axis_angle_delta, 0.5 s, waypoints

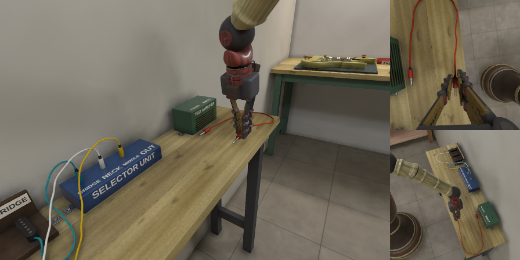R 505 -483 60, -7 -18 -98, -93 36 0, 13. Base. Camera 439 109 360, 31 -84 -45, -94 -32 -6

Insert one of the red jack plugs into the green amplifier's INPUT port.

position: 5.9 -5.1 5.3; rotation: -0.81 0.18 0.55 30.8; gripper: 0.0
base: 0.0 0.0 0.0
